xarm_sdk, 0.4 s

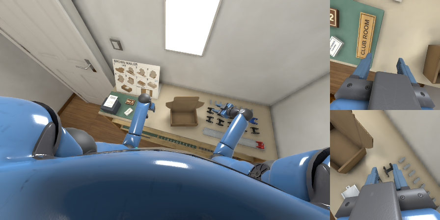R 539 -315 1013, 54 39 -75, 79 -53 30, 40. L 476 195 962, 19 4 -98, -4 -100 -4, 68. Base. Head 9 63. Camera 91 8 1751, 45 7 -89, 15 -99 0
right.set_servo_cartesian([538.6, -315.3, 1013.1, 158.0, -36.5, 69.8])
right.set_gripper_position(358)
left.set_servo_cartesian([476.2, 195.0, 961.6, -177.4, -11.0, -2.8])
left.set_gripper_position(612)
base.move(0.0, 0.0, 0.0)
head.move(8.6, 63.0)

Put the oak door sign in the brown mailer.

right.set_servo_cartesian([544.9, -332.6, 1018.2, 158.0, -34.2, 77.0])
left.set_servo_cartesian([521.9, 268.4, 927.8, -179.9, -0.8, -4.5])
base.move(-0.2, 0.0, 0.0)
